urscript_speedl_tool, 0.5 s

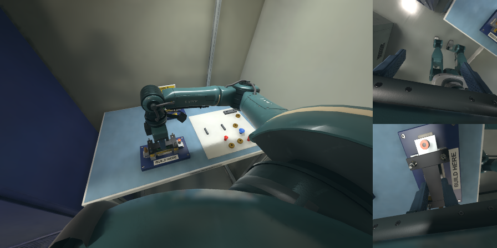R -97 408 295, 0 100 0, 31 0 -95, 27. L -332 140 20, 0 100 0, 82 0 57, 110. Base. Head -34 46. Camera 477, 0 71 70, 100 0 0

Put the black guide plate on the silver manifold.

speedl(in_tool([0.000, 0.000, 0.006, 0.00, 0.00, 0.00]), a=5) # right
rq_move(162) # right
speedl(in_tool([0.000, 0.000, 0.000, 0.00, 0.00, 0.00]), a=5) # left
rq_move(0) # left
set_base([0.000, 0.000, 0.000])
set_head([0.00, 0.00])
